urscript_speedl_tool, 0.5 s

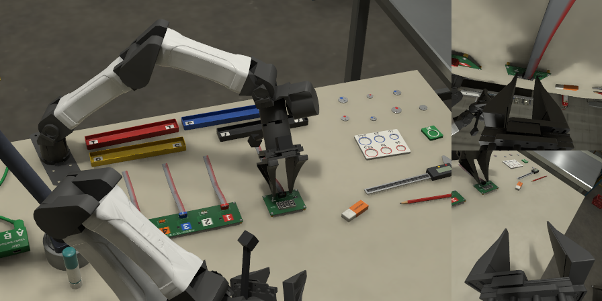R 88 1031 848, 61 42 67, 79 -43 -45, 75. L 105 1125 1155, 17 74 -65, 96 1 27, 34. Camera 1149, -1 66 75, 100 1 0

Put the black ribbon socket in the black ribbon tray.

speedl(in_tool([0.000, 0.000, 0.000, 0.00, 0.00, 0.00]), a=5) # right
rq_move(0) # right
speedl(in_tool([0.001, 0.000, 0.003, 0.00, 0.00, 0.00]), a=5) # left
rq_move(235) # left
